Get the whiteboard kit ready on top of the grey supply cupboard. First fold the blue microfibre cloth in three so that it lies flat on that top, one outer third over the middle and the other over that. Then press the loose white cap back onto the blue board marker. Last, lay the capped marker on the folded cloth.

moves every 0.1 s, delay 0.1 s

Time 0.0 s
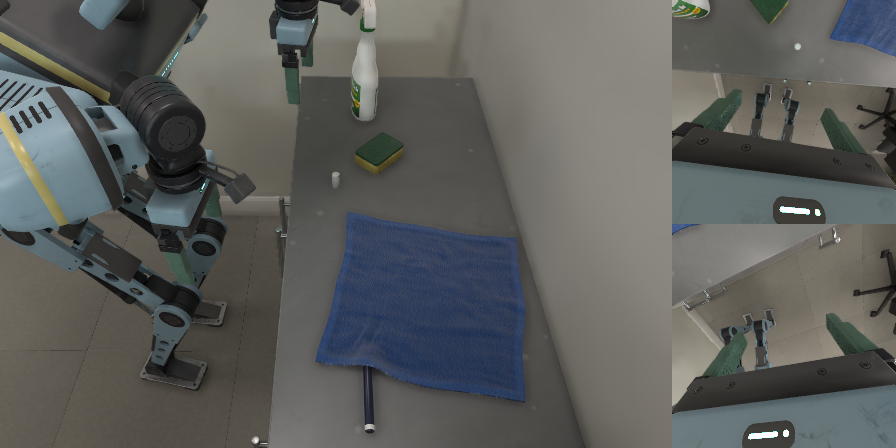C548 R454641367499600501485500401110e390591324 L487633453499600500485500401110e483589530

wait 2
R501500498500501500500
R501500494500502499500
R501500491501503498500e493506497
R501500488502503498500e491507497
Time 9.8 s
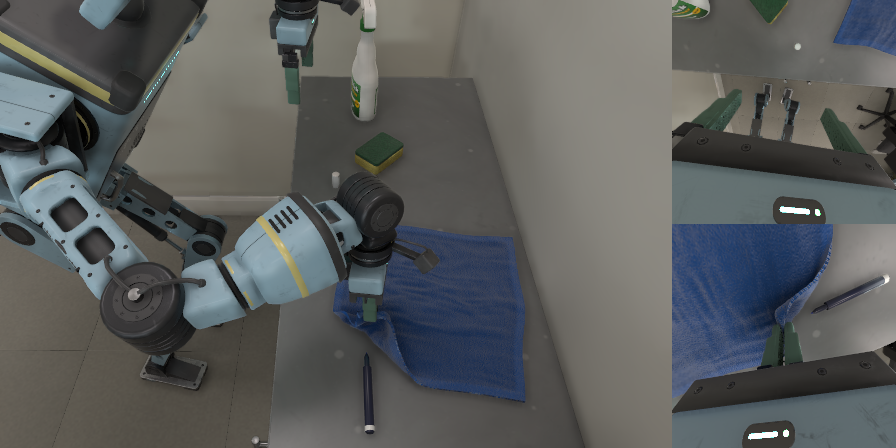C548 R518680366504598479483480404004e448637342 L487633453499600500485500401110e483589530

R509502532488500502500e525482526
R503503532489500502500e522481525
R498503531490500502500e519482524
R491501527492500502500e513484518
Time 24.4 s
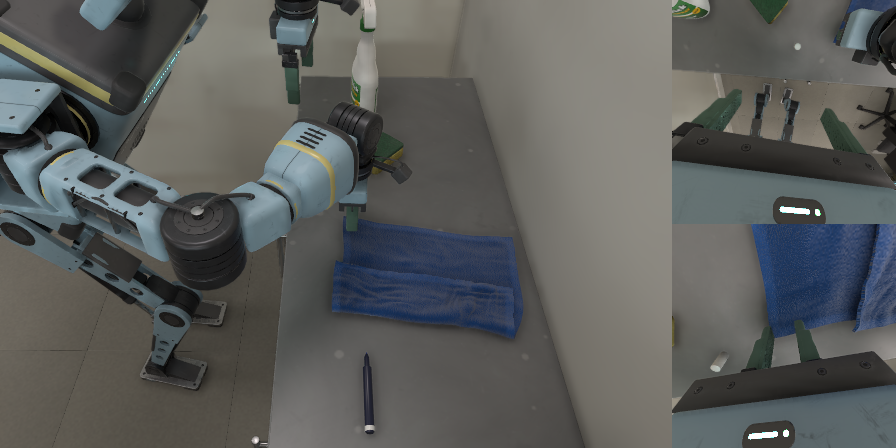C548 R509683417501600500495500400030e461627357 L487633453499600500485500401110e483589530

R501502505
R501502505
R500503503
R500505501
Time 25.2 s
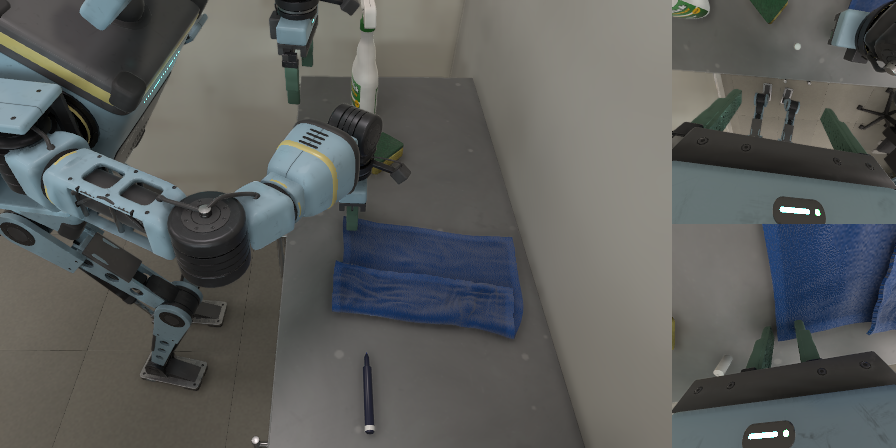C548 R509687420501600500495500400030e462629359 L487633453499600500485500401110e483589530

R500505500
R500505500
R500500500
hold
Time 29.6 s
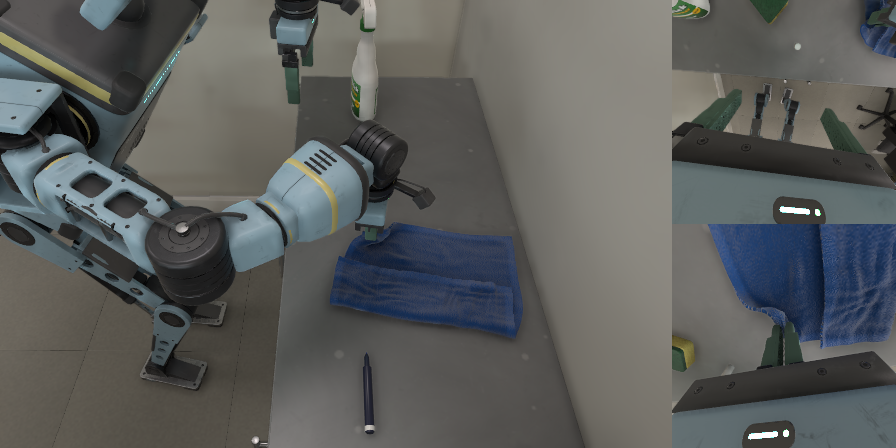C548 R519680403503599514482514403004e455629348 L487633453499600500485500401110e483589530

R502500466512500498500
R496502467512500498500
R490502470511500498500
R486502473510500498500
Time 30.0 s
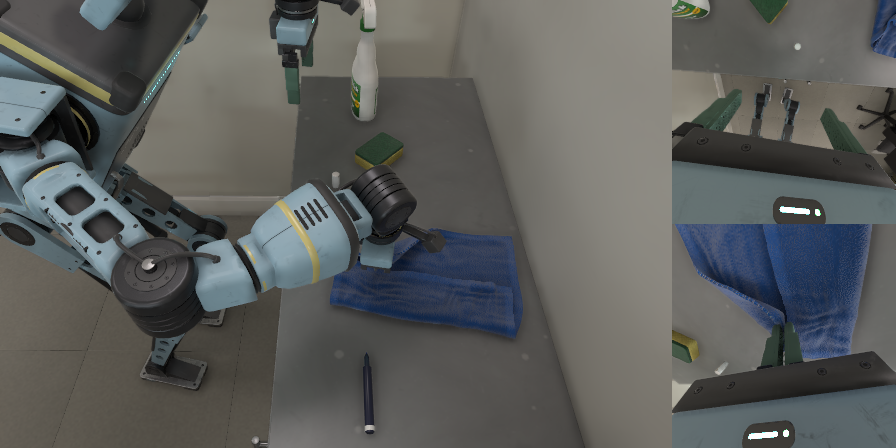C548 R520680389505596529483529406004e448632340 L487633453499600500485500401110e483589530

R481499480508499498500
R478495487506499499500
R479488497503500500500
R482484504e487491491
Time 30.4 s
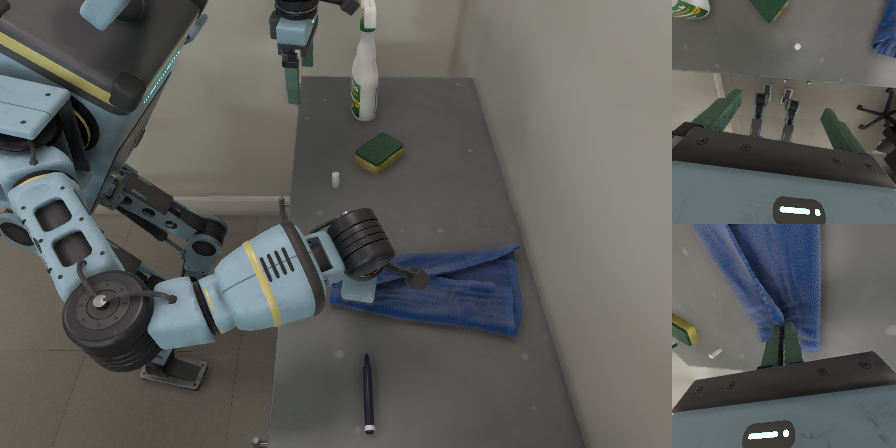C548 R511679380507591541484541410004e434634330 L487633453499600500485500401110e483589530

R482488507
R481497504
R487508497
R495517493
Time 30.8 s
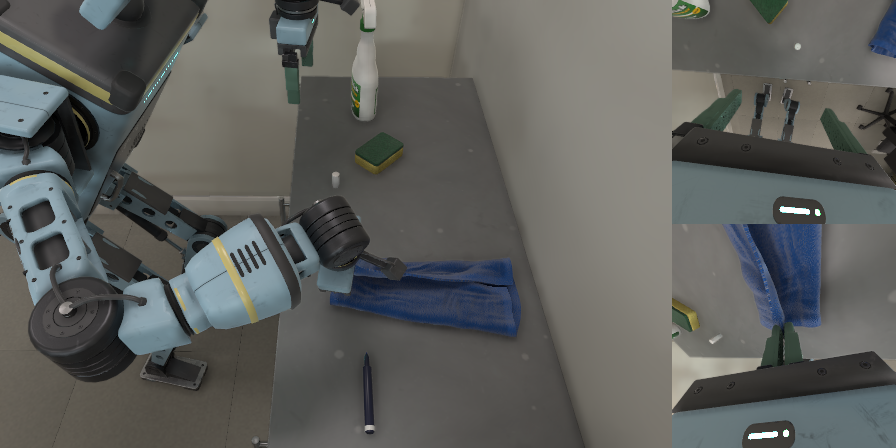C548 R503675382507591541484541410004e429632326 L487633453499600500485500401110e483589530

R499520494
R500518497
R500510499
hold
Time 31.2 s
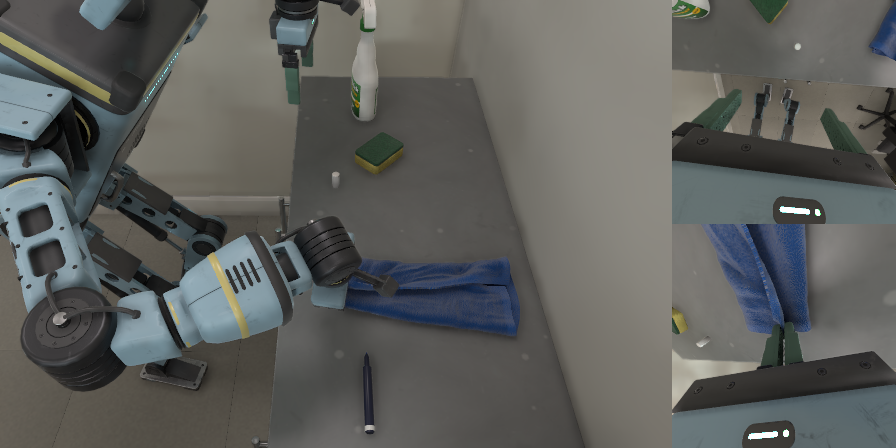C548 R503682379507591541484542410004e428635326 L487633453499600500485500401110e483589530

R500500500
hold
R500500500500500500514
hold
hold
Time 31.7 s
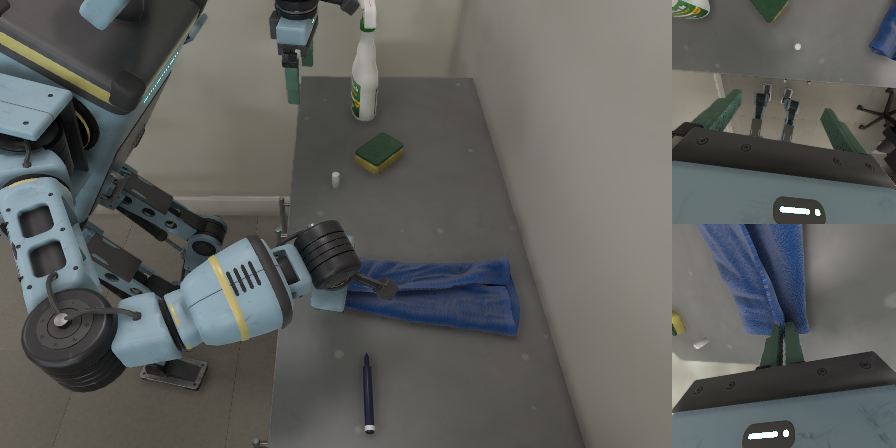C548 R503683379507591541484542410018e428635326 L487633453499600500485500401110e483589530

hold
R500499499
R499491495
R499483491
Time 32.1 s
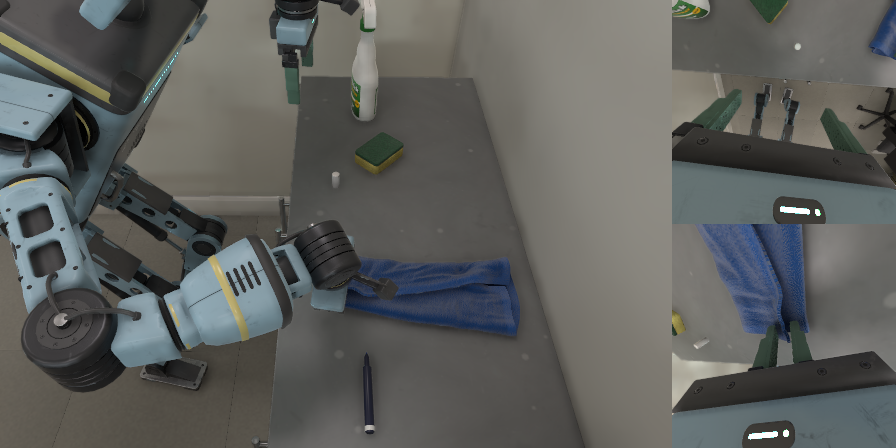C548 R503682379507591541484542410018e428635326 L487633453499600500485500401110e483589530

R498480490
R500483492500500500512
R510490496497499498500
R522497501493498495500
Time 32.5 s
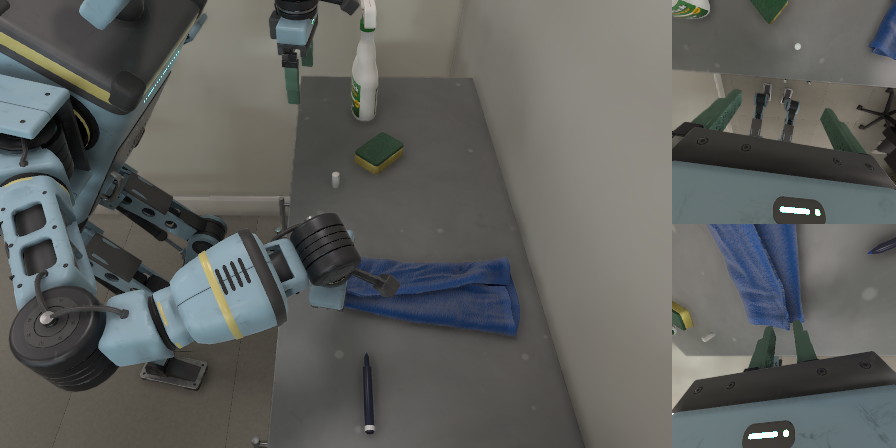C548 R504675375508592540485540410030e428632326 L486633453499600500485500401110e483589530

R534501505490498492500e524493513
R542501506488498490500
R546499506486498489500
R547499506485497488500
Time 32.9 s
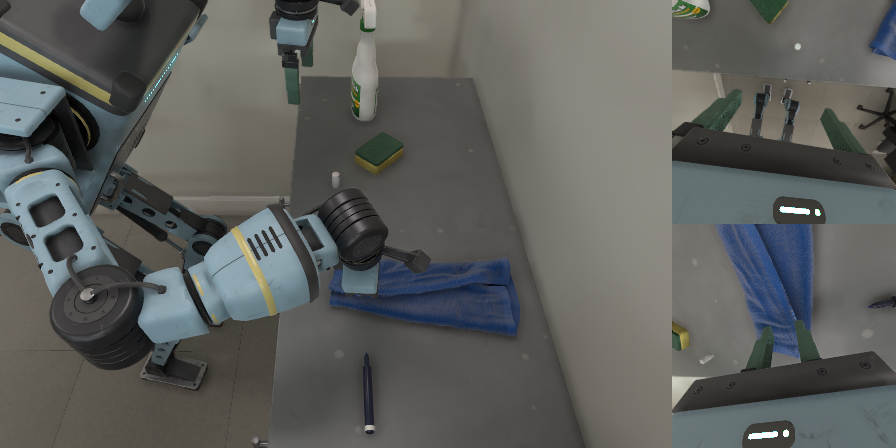C548 R521675378520595524493526404030e440630333 L487633453499600500485500401110e483589530

R547499506485497488500
R548499507485497488500
R547499507485498488500
R547499507486498488500
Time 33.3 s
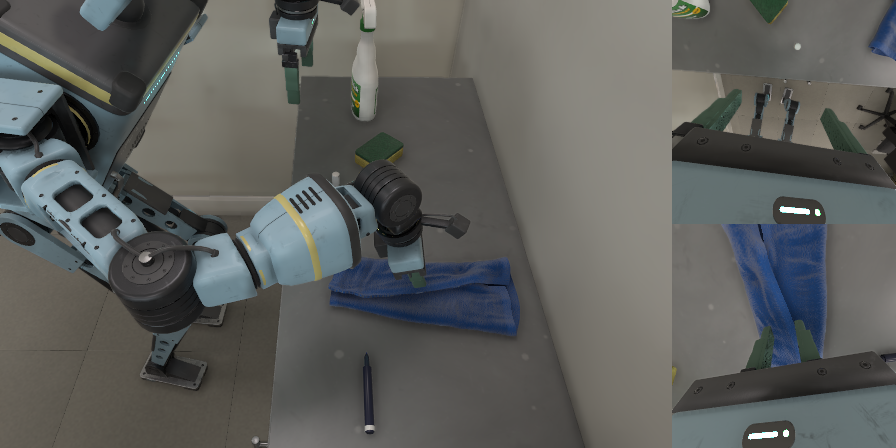C548 R542674381536593504500505400030e452628345 L487633453499600500485500401110e483589530

R546502506487497490500
R543507506489498492500
R533512505494499495500
R521515504
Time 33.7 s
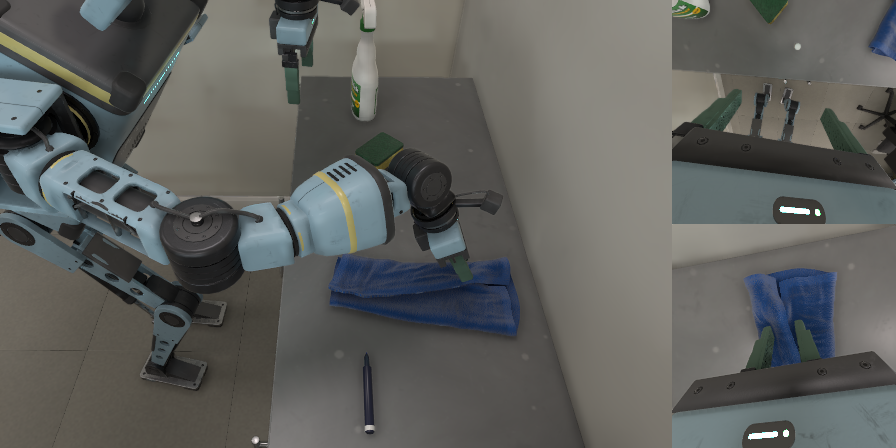C548 R559677384546588492503490401030e462629359 L487633453499600500485500401110e483589530

R510510502
R503504501500500499500
hold
hold
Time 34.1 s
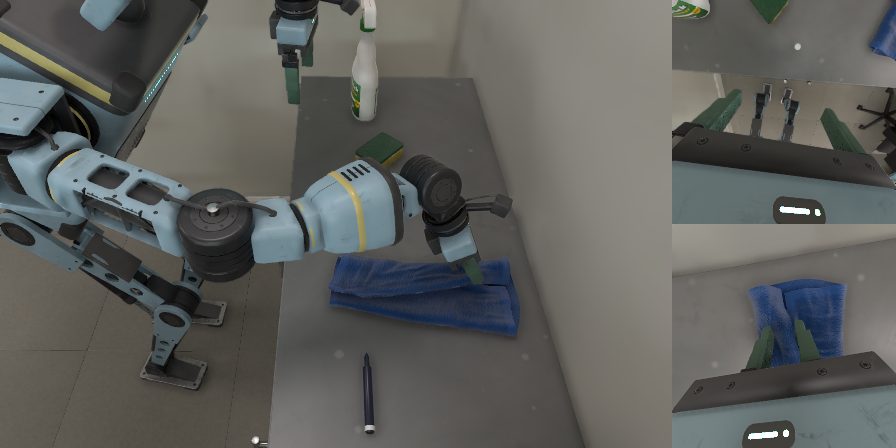C548 R562680385547588492503490401030e463631362 L487633453499600500485500401110e483589530

R495502498
R491503497
R489503497
R491503497
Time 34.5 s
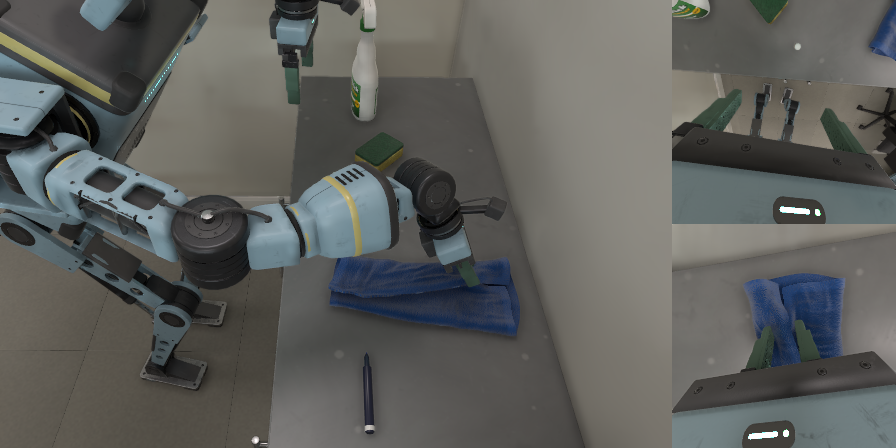C548 R559680384548588492503490401030e462631359 L487633453499600500485500401110e483589530

R495502499
hold
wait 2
R500501500
R500503500
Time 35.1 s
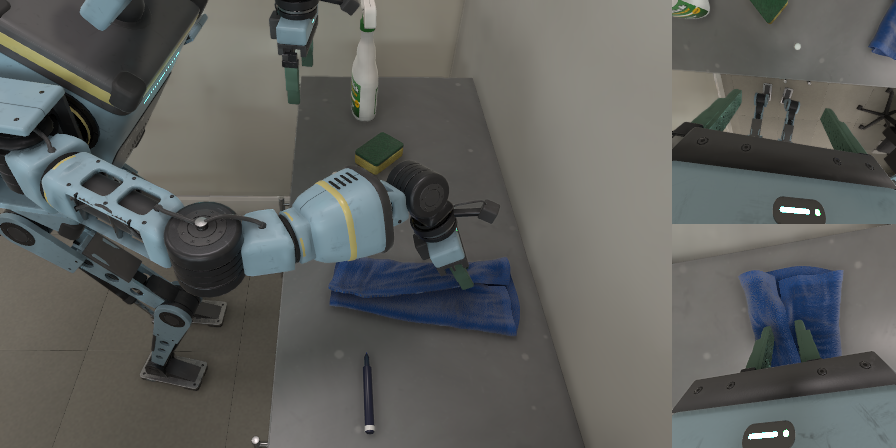C548 R558681383547588492503490401030e461631357 L487633453499600500485500401110e483589530

R500504500
R500505500
R500505500
R500505500
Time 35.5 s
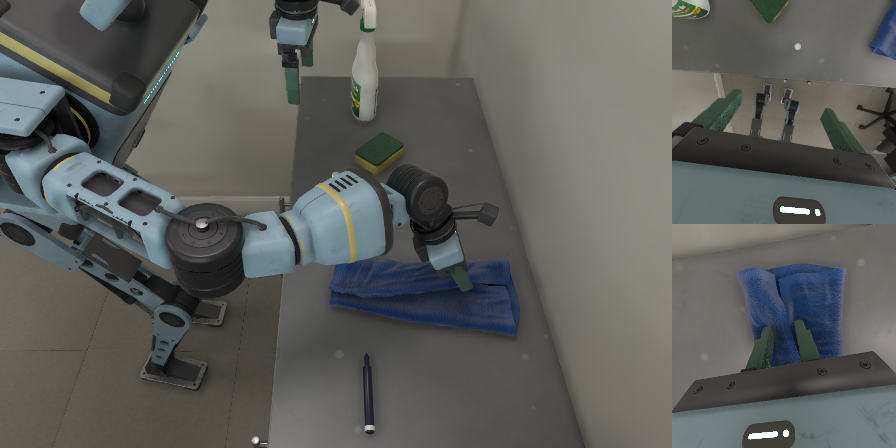C548 R557683383547588492503490401030e461632357 L487633453499600500485500401110e483589530

R500505500
R500506500
R500505500
R500505500
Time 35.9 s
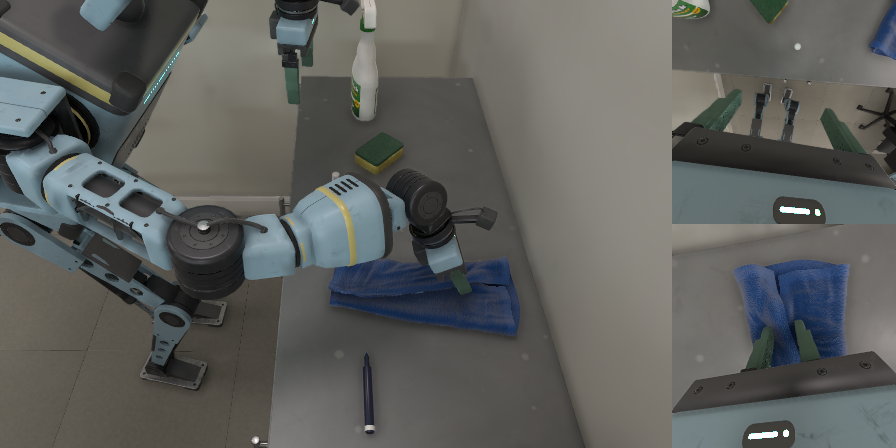C548 R558685383547588492503490401030e461633357 L487633453499600500485500401110e483589530

R500506500
R500500500
R500499500
hold
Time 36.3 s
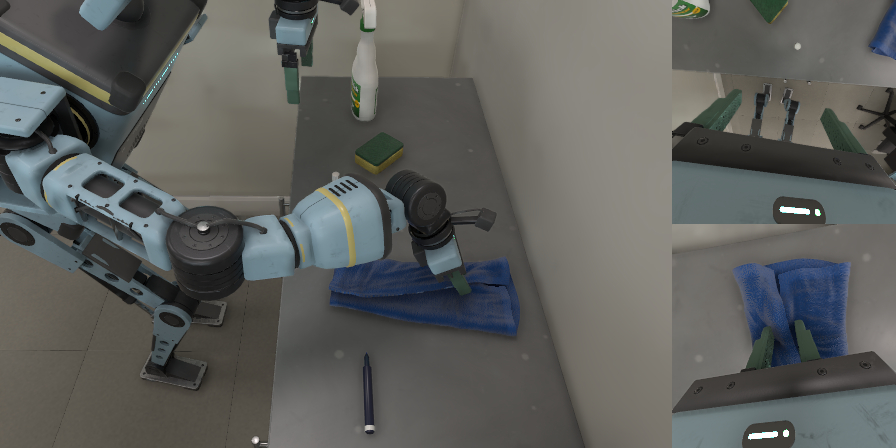C548 R558685383548588493503490401030e461633357 L487633453499600500485500401110e483589530

hold
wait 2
R500500500500500500497
R501500500
R501500500499501500500
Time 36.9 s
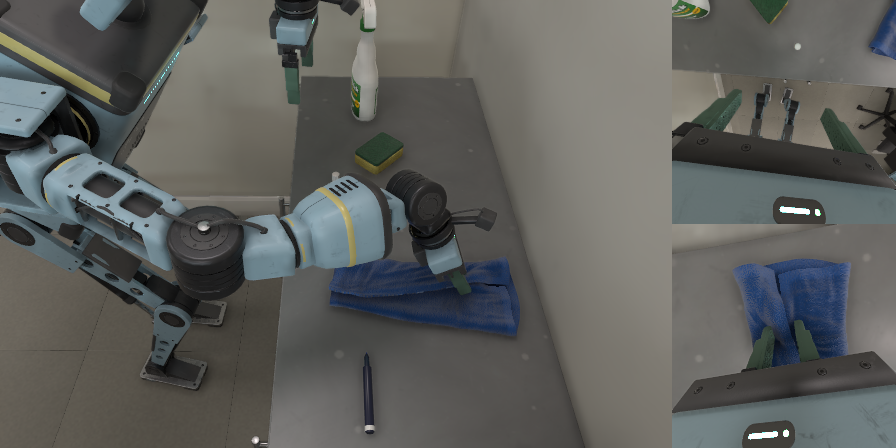C548 R558685383547588493503490401027e461633357 L487633453499600500485500401110e483589530

R501501500499501500497
R501500500500500500500
R500500499500500500497
R500501499500500500500
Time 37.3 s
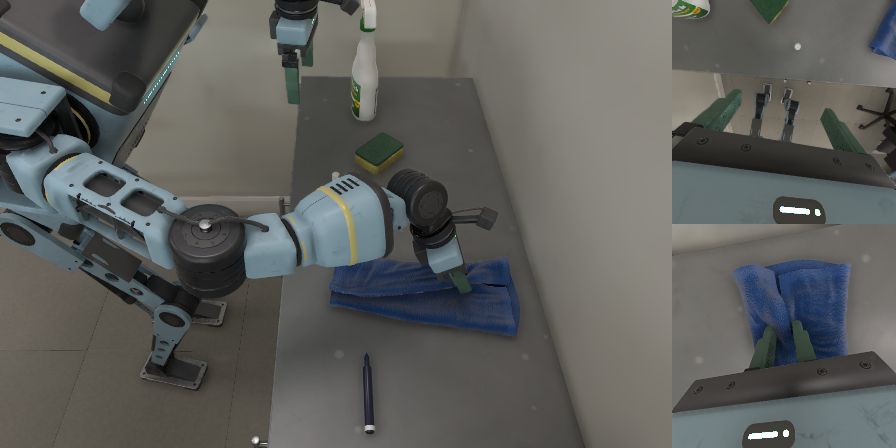C548 R558685383547588492502489401021e461633357 L487633453499600500485500401110e483589530

R500501500500500500497
hold
R500500500500500500497
hold
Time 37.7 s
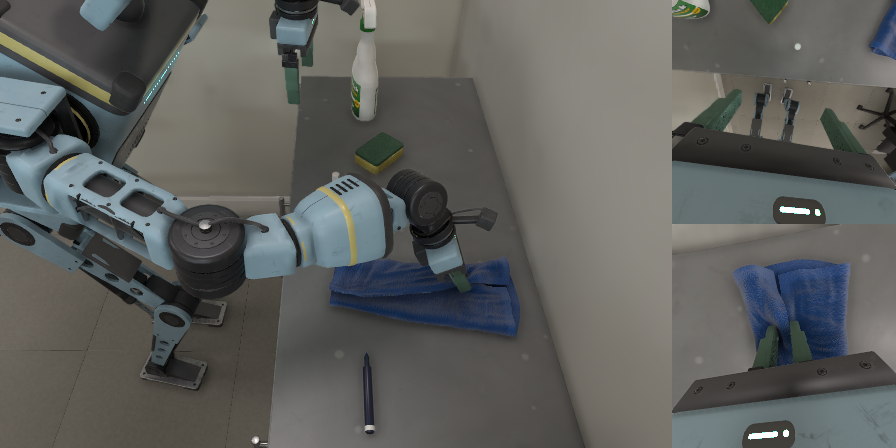C548 R558685383547588492502490401015e461633357 L487633453499600500485500401110e483589530

R500500500500500500497
hold
R500500500500500500497
hold
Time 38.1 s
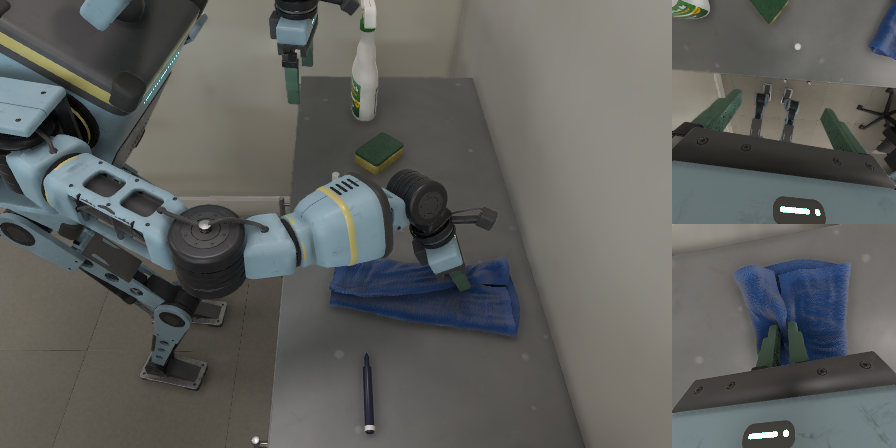C548 R558685383547588492502490401009e461633357 L487633453499600500485500401110e483589530

R500501500500500500497
hold
hold
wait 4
R500490502
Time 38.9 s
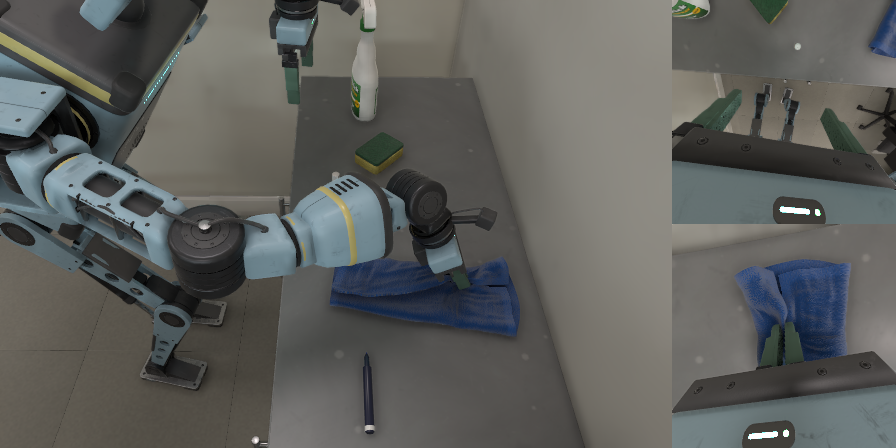C548 R558685383548588492502490401005e461633357 L487633453499600500485500401110e483589530

R500480505
R501475507
R500478507500499501500
R500487503
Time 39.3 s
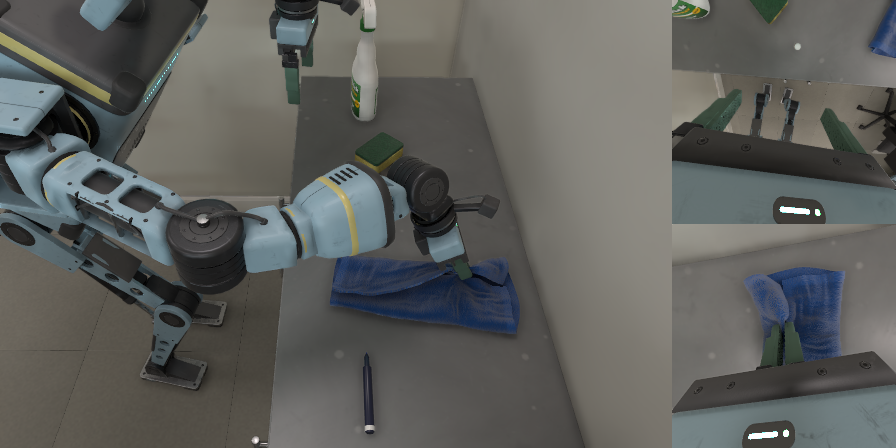C548 R558677386547588492502490401005e461629358 L487633453499600500485500401110e483589530

hold
hold
hold
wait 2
R501509501
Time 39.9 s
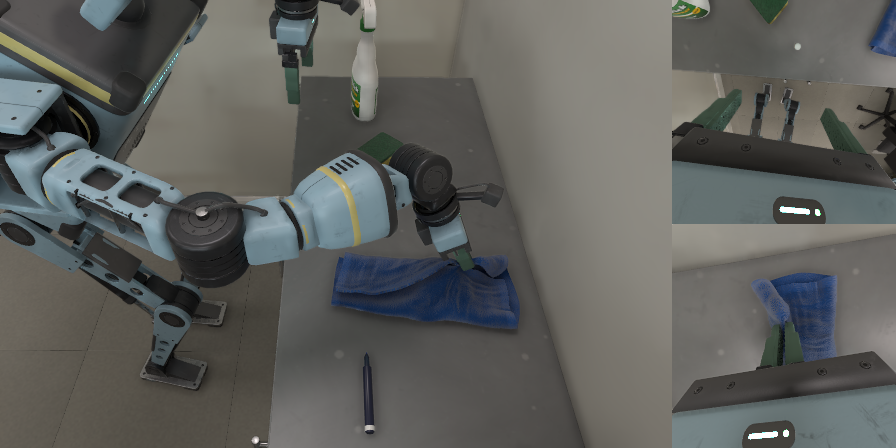C548 R558675386547588492503490401005e462628358 L487633453499600500485500401110e483589530

R501518501
R501521501
R501518501500500500515
R500512501
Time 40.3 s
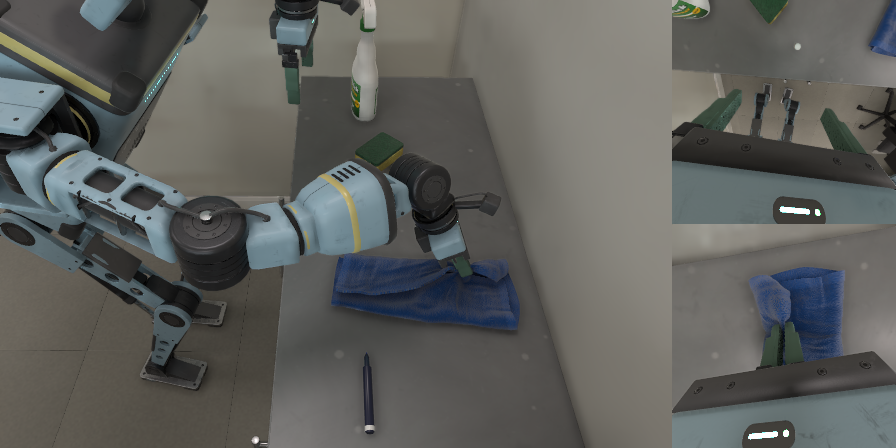C548 R558682386547588492503490401007e462632359 L487633453499600500485500401110e483589530

hold
hold
hold
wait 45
R501499500500500500510
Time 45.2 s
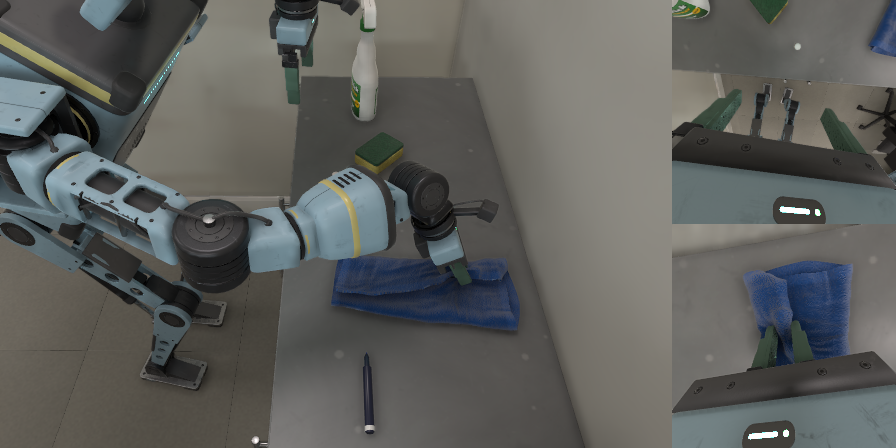C548 R558684386547588492503490401020e462633359 L487633453499600500485500401110e483589530

R501494500
R500489500
R499487500
R500488500
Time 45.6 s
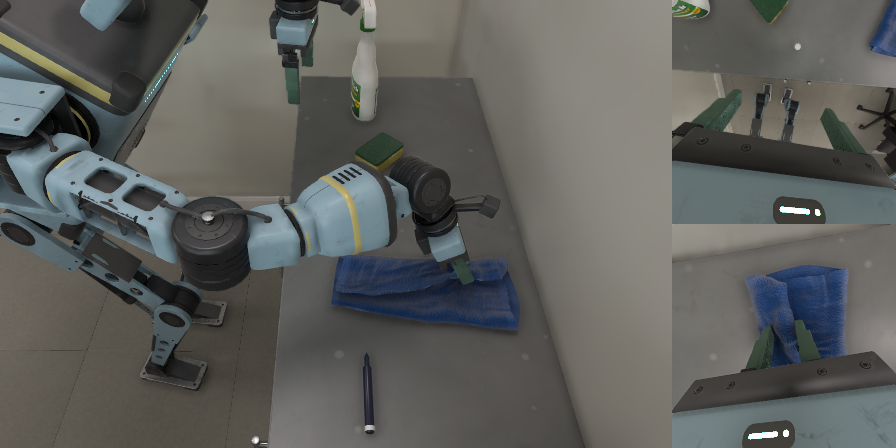C548 R558680386547588492503490401030e462631359 L487633453499600500485500401110e483589530

hold
R500498500
R500500500
hold
R501500500500500500505
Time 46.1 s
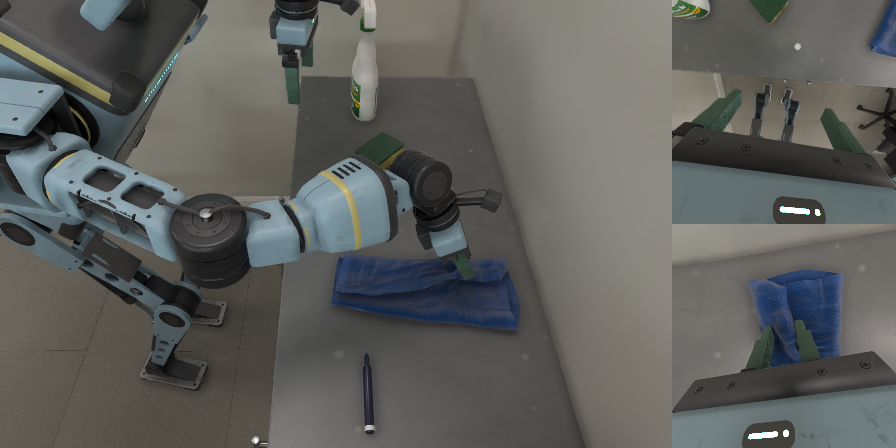C548 R558679386547588492503490401030e462630359 L487633453499600500485500401110e483589530

R507501498
R512503497
R512507497
R509510498
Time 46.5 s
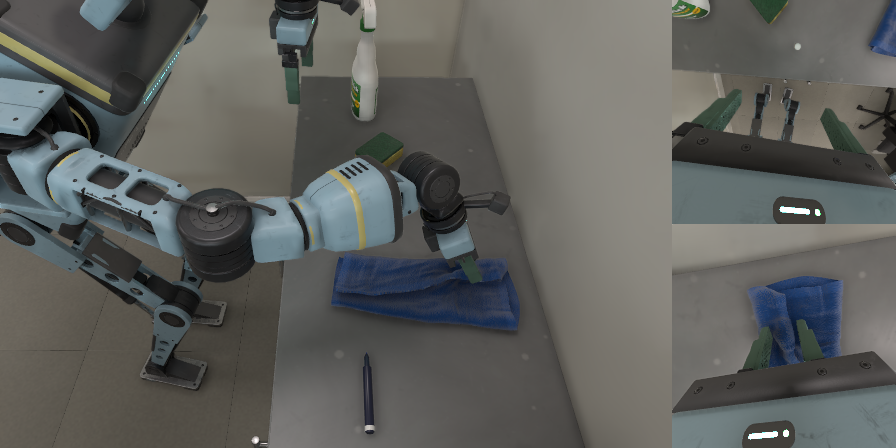C548 R562680386547588492503490401035e464631363 L487633453499600500485500401110e483589530

R505512498
R502511499
R501507499
hold
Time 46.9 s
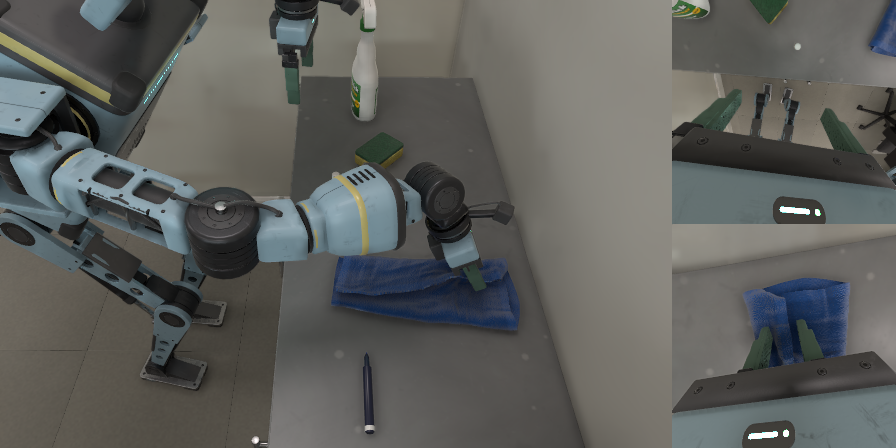C548 R564684385547588492503490401035e465633365 L487633453499600500485500401110e483589530

hold
R500500500500500500497
R500500500500500500496
hold
R500500500500500500497
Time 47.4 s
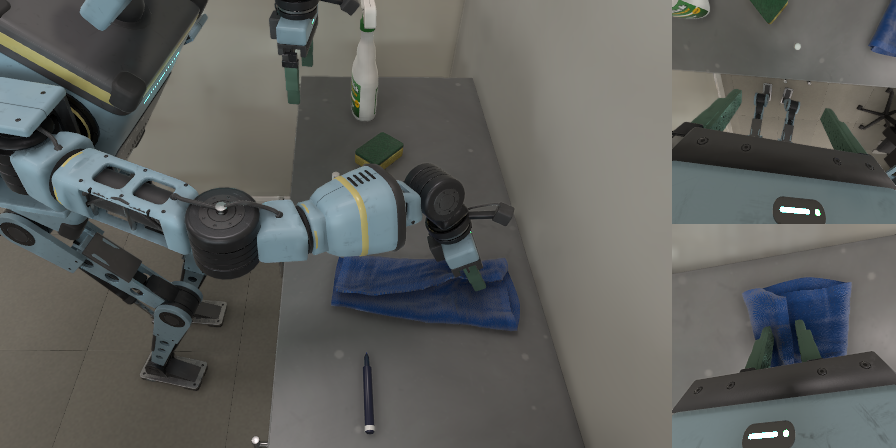C548 R564684385547588492503490401031e465633365 L487633453499600500485500401110e483589530

hold
R500500500500500500497
hold
R500500500500500500497
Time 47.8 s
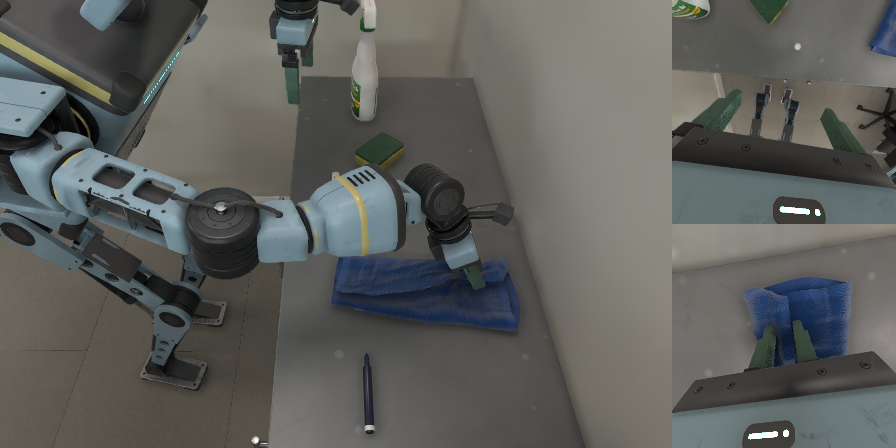C548 R564684385547588492503490401025e465633365 L487633453499600500485500401110e483589530

hold
R500500500500500500497
hold
R500500500500500500497
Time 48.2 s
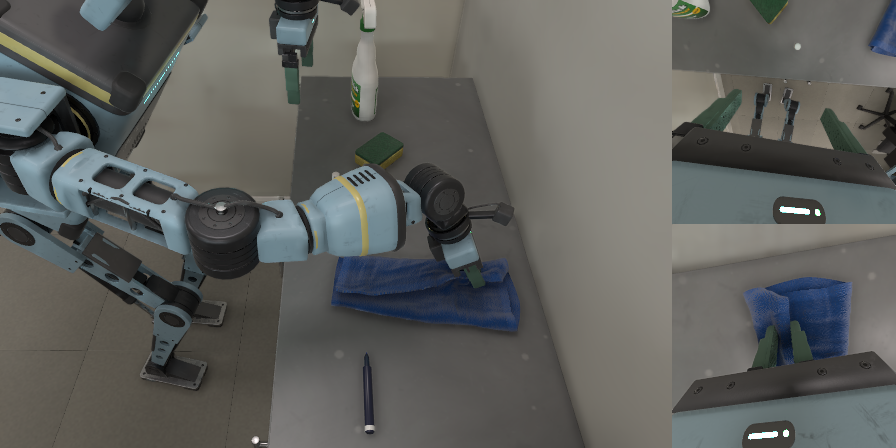C548 R564684385547588492503490401019e465633365 L487633453499600500485500401110e483589530

hold
R500500500500500500497
hold
R500500500500500500497
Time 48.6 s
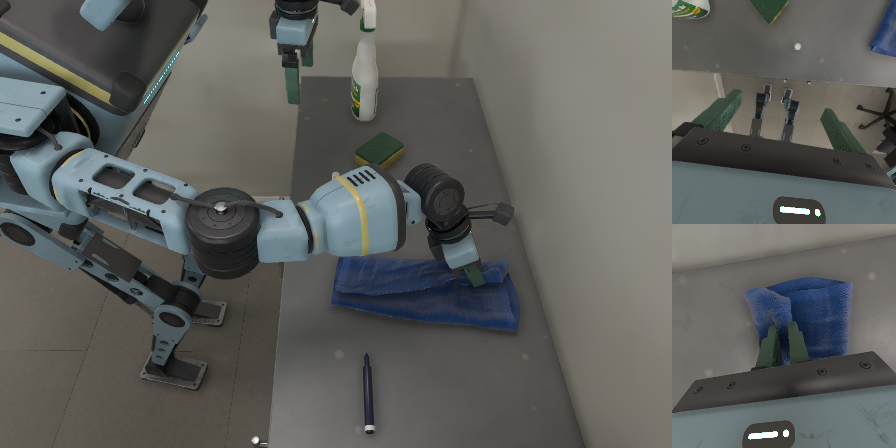C548 R564684385547588492503490401013e465633365 L487633453499600500485500401110e483589530

hold
R500500500500500500497
hold
hold
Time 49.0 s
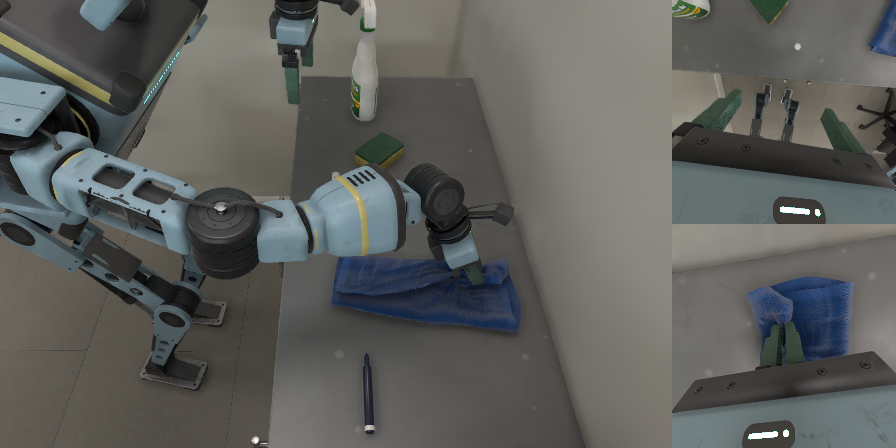C548 R564684385547588492503490401006e465633365 L487633453499600500485500401110e483589530

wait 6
R500494499
R500488499
R500485499
R500487499
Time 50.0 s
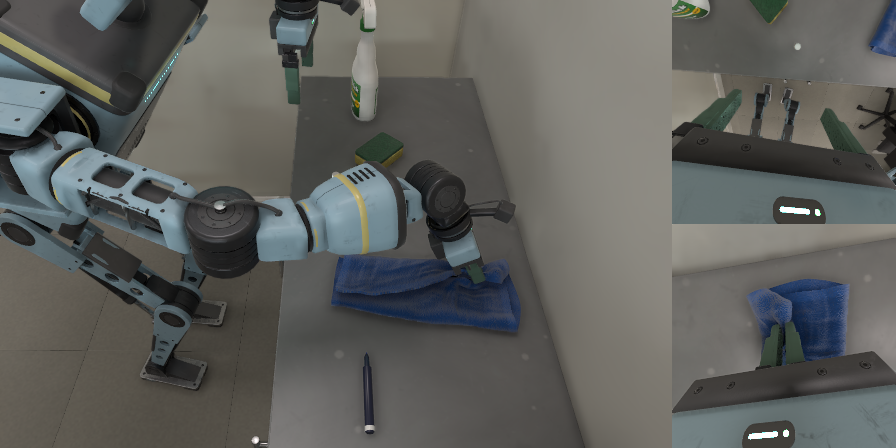C548 R564681385547588492503490401006e465631365 L487633453499600500485500401110e483589530

R500493499
hold
R500500500
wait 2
R501497494503502499500
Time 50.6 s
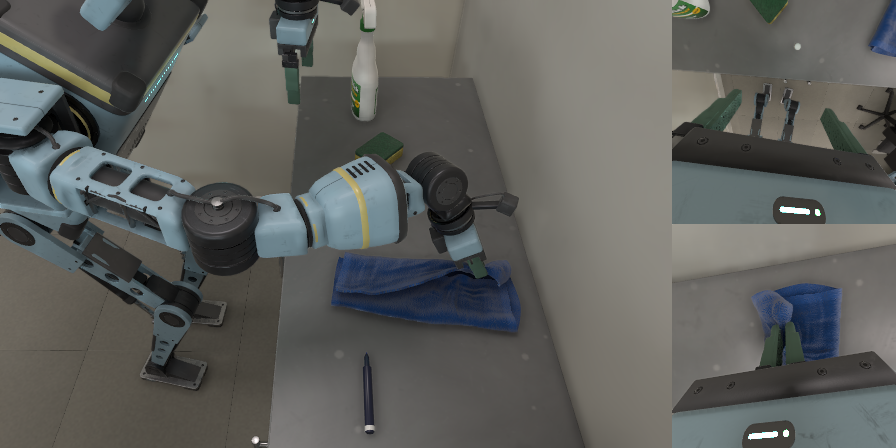C548 R564678385547588492503490401006e465630364 L487633453499600500485500401110e483589530

R502495487506504499500
R502496480509506499500
R502497478511507499500
R502500476512508499500
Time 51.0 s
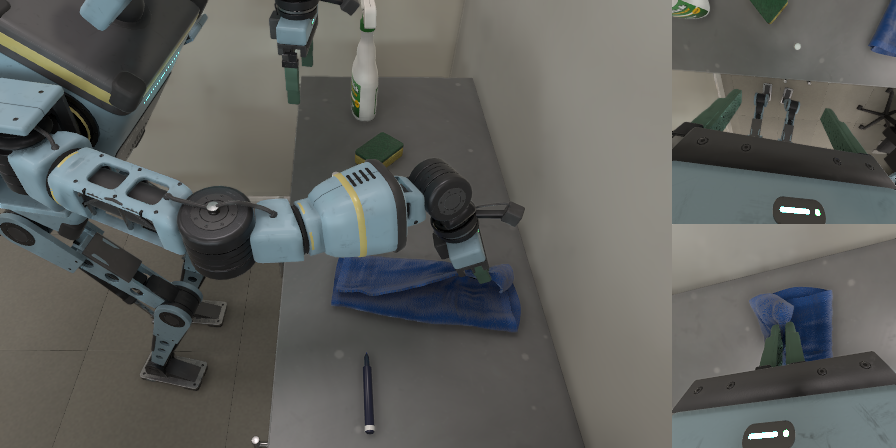C548 R565677380547588497498498400006e464630362 L487633453499600500485500401110e483589530

R502503479512507499500
R500509484509505499500
R498514490506504499500
R495515498
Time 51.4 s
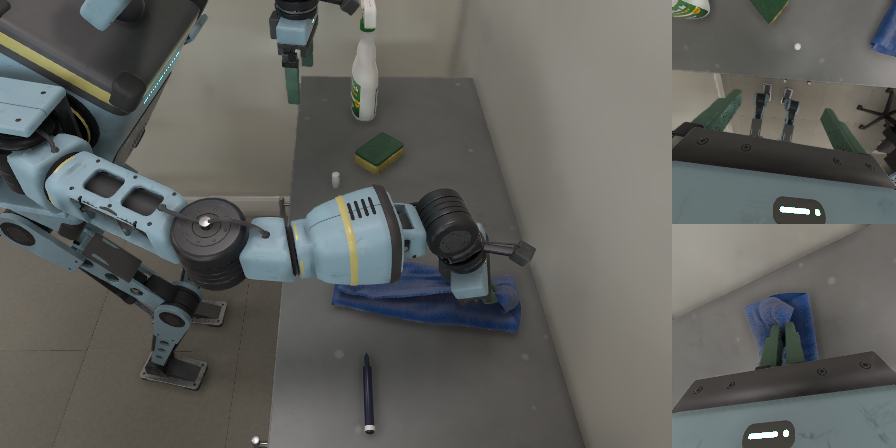C548 R565678371549587507488514402006e462633359 L487633453499600500485500401110e483589530

R494511503
R496507503500500500500
R499502501
hold
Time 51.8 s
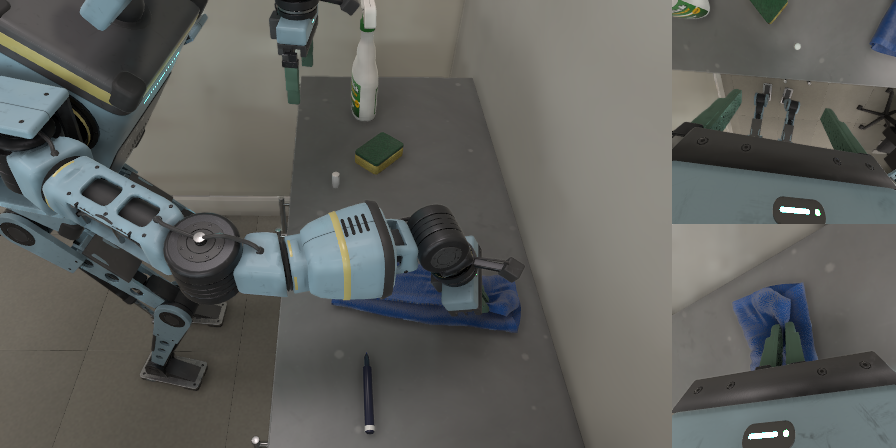C548 R563683371549587508486517403006e460636356 L487633453499600500485500401110e483589530

hold
R500500500500500500512
hold
hold
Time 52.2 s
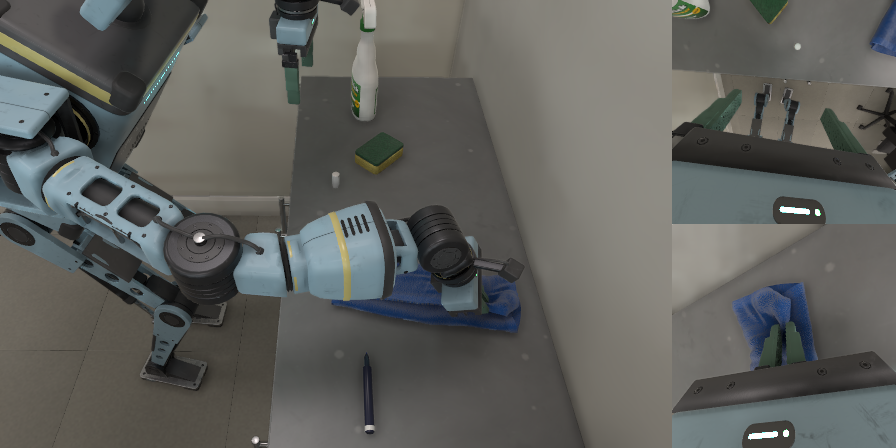C548 R563683371549587508486517403018e460636356 L487633453499600500485500401110e483589530

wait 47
R500500499
R499498495496500501500
R498497490492500502500
R498500489491500502500
